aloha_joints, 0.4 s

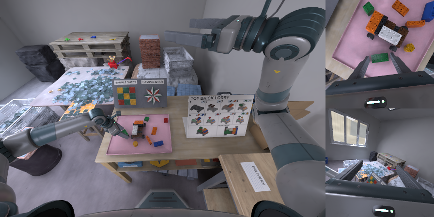R joints 65 30 -19 138 -120 77 28, 552 -60 630, 64 76 -7, 77 -64 9, 128. L joints 46 58 -70 114 -119 64 2, 531 273 29, 19 -25 -95, -79 -62 0, 80. Torso joints 807. Head 0 47. Camera 135 1 712, 68 0 -73, 0 -100 0
[0.802, 1.016, -1.221, 1.997, -2.068, 1.121, 0.042, 0.62, 1.132, 0.517, -0.334, 2.409, -2.092, 1.339, 0.483, 1.00, 0.807, 0.001, 0.822]

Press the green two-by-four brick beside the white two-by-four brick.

[0.802, 1.016, -1.220, 1.996, -2.065, 1.121, 0.040, 0.41, 1.132, 0.516, -0.334, 2.409, -2.092, 1.339, 0.483, 1.00, 0.807, 0.002, 0.822]
